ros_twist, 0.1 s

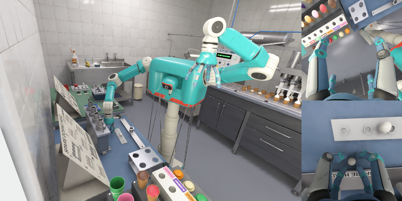R 440 -296 29, 1 0 -100, 93 37 1, 37, tips 0 -25 123, 26 0 123, 0 25 123, -25 0 123. L 391 322 572, 0 0 -100, 0 -100 0, 126, tips 0 73 123, 73 0 123, 0 -73 123, -73 0 123. Base. Camera 1037 540 736, -73 -56 -39, -63 77 8

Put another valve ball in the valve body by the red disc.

right_twist: {linear: {x: 0.000, y: -0.004, z: -0.041}, angular: {x: 0.00, y: 0.00, z: 0.00}}
right_gripper: {position: 0.037}
right_thumb: {thumb_x: 0.000, thumb_y: 0.000, thumb_z: 0.000}
right_index: {index_x: 0.000, index_y: 0.000, index_z: 0.000}
right_middle: {middle_x: 0.000, middle_y: 0.000, middle_z: 0.000}
right_ring: {ring_x: 0.000, ring_y: 0.000, ring_z: 0.000}
left_twist: {linear: {x: 0.000, y: 0.000, z: 0.000}, angular: {x: 0.00, y: 0.00, z: 0.00}}
left_gripper: {position: 0.126}
left_thumb: {thumb_x: 0.000, thumb_y: 0.000, thumb_z: 0.000}
left_index: {index_x: 0.000, index_y: 0.000, index_z: 0.000}
left_middle: {middle_x: 0.000, middle_y: 0.000, middle_z: 0.000}
left_ring: {ring_x: 0.000, ring_y: 0.000, ring_z: 0.000}
cmd_vel: {linear: {x: 0.000, y: 0.000}, angular: {z: 0.00}}
